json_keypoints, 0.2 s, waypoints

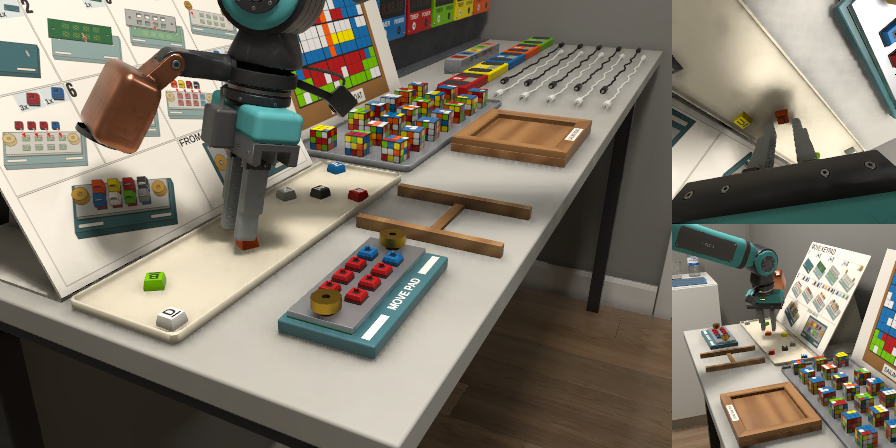R 568 543 31, 2 21 -98, -100 9 0, 23. Camera 20 819 293, 74 -54 -40, -59 -81 -1
{"arm": {"points": [565.5, 517.3, 148.3, 589.6, 540.6, 31.0, 546.3, 544.6, 31.0]}}

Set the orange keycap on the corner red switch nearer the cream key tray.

{"arm": {"points": [565.0, 517.7, 141.6, 589.0, 541.0, 24.4, 545.8, 545.0, 24.3]}}
